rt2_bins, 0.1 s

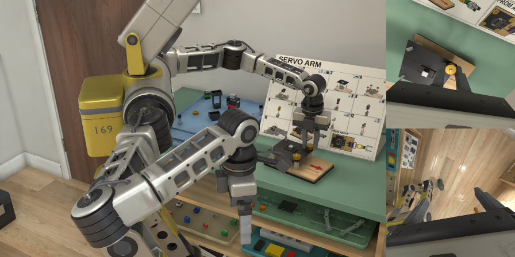R 220 -409 249, 0 0 -100, 0 -100 0, 110. L 546 153 70, 0 0 -100, 85 -52 0, 24. Base. Camera 90 -1194 876, 5 88 -46, 99 -9 -6

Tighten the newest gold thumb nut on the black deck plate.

0 128 128 128 128 128 128 0 128 128 128 128 128 88 221 128 128 128
